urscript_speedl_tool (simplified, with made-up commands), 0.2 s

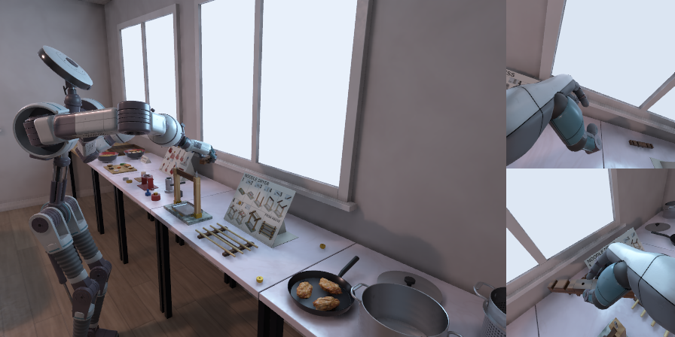R -247 411 1758, 14 69 71, 98 3 -22, 22, tips 22 38 152, 29 81 154, 6 81 154. L -535 366 2278, 69 58 -43, -52 0 -85, 28, tips 25 -25 133, 25 -92 135, 9 -55 93. Base. Camera 1577, 1 26 97, 100 -3 0

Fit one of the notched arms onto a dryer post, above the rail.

right: speedl(in_tool([-0.047, -0.061, -0.100, -0.54, 0.04, 0.43]), a=5)
right: rq_move(240)
right: set_thumb([0.000, 0.000, 0.000])
right: set_index([0.000, 0.000, 0.000])
right: set_middle([0.000, 0.000, 0.000])
left: speedl(in_tool([0.000, 0.000, 0.000, 0.00, 0.00, 0.00]), a=5)
left: rq_move(195)
left: set_thumb([0.000, 0.000, 0.000])
left: set_index([0.000, 0.000, 0.000])
left: set_middle([0.000, 0.000, 0.000])
set_base([0.000, 0.000, 0.00])
